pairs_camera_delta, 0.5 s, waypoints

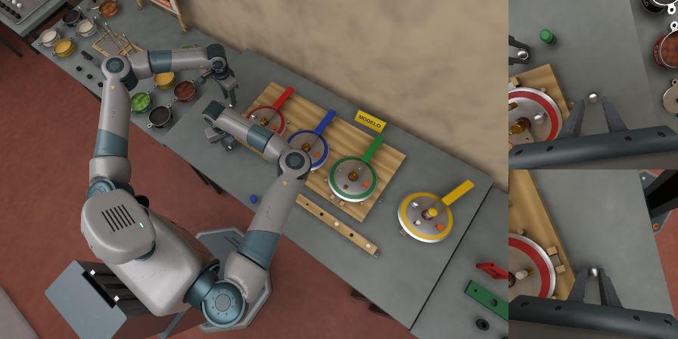R -103 -100 1242, 13 37 92, -92 40 -3, 25. L -108 -313 1285, 12 37 92, -66 -67 35, 41. Base. Camera 1961, -12 -37 -92

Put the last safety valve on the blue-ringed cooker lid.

R: position x=+0 y=-14 z=-39 rotation rx=-0.3 ry=-0.7 rz=-1.6 grip=-25 | L: position x=+2 y=+10 z=+25 rotation rx=+0.1 ry=+0.1 rz=+0.1 | base forward=+0 left=+0 turn_left=+0.0
